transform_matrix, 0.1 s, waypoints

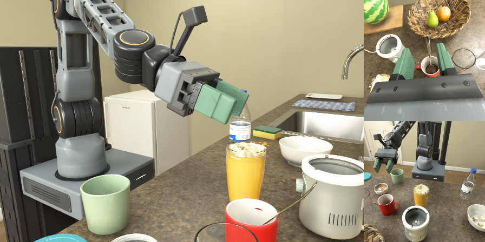R 590 -125 257, 92 6 -38, 7 -100 1, 45. Camera 761 -513 336, -54 81 -24, 83 55 -1
matrix: 0.375 0.068 0.924 0.590 0.033 -0.998 0.060 -0.125 0.926 0.008 -0.377 0.257; gripper: 0.045

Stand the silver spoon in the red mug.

done
